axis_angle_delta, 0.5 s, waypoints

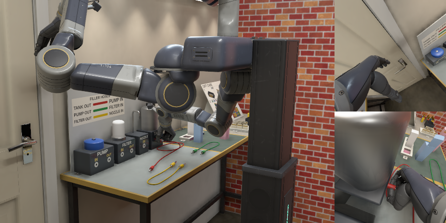R 614 -503 27, 39 14 -91, 0 -99 -15, 0, tips 14 36 104, 18 59 107, 6 45 63, -10 43 56, -22 42 51. L 519 204 478, 0 0 -100, -100 0 0, 96, tips 15 12 123, 21 -106 124, 4 -106 125, -13 -107 122, -28 -104 102. Base. Camera -430 1026 534, 54 -82 -18, -84 -55 1

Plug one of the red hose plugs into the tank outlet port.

right position: -0.4 0.0 0.0; rotation: -0.14 -0.34 0.93 1.3; gripper: 0.0; thumb: 0.6 2.2 -1.3; index: 0.5 -2.3 -1.6; middle: 0.0 0.0 0.1; ring: 0.0 0.0 0.0; little: 0.0 0.0 0.0
left position: 0.3 0.0 -0.1
base: 0.0 0.0 0.2
